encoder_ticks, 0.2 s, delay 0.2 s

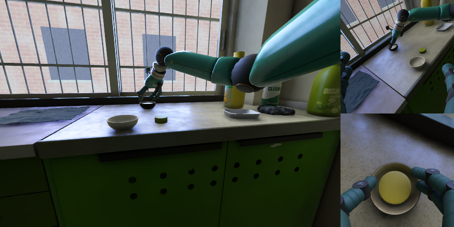R joints 84 53 -29 72 -133 67 -76, 785 -292 53, 68 5 -73, 18 -98 10, 52, tips 0 -38 146, 12 27 146, -12 35 147. L joints 44 55 21 141 -91 59 -114, 442 134 241, 50 -85 -18, -82 -40 -41, 126, tips 0 75 145, 12 -74 147, -12 -74 147. Torso joints 339. Camera 169 -49 126, 83 -51 -23, -52 -85 0
3006,2647,1721,2869,530,2808,1183,52,0,-38,146,12,27,146,-12,35,147,2544,2674,2287,3653,1016,2725,748,126,0,75,145,12,-74,147,-12,-74,147,339

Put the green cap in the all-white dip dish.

3009,2650,1722,2875,533,2814,1185,63,0,-42,146,12,41,147,-12,41,147,2543,2674,2287,3653,1016,2725,748,126,0,75,145,12,-74,147,-12,-74,147,339
